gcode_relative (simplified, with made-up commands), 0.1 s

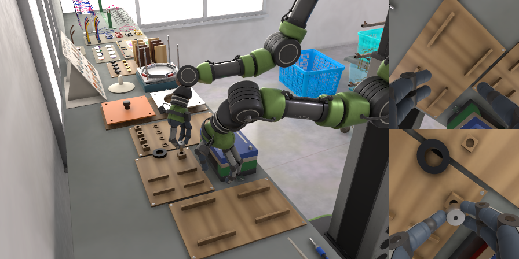R 610 -233 66, -3 -3 -100, -76 -65 4, 19, tips 0 -18 145, 12 17 146, -12 18 147. L 603 85 167, 0 0 -100, 58 -82 0, 61, tips 0 40 146, 12 -39 147, -12 -39 146. Base. Camera 888 746 737, -28 -81 -52, -94 34 -3

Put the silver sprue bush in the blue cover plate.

T1 G91 G1 X-5.1 Y2.7 Z12.1 A-0.1 B-0.1 C-0.2 S3.6
T2 G91 G1 X0.0 Y0.0 Z0.0 A0.0 B0.0 C0.0 S61.9
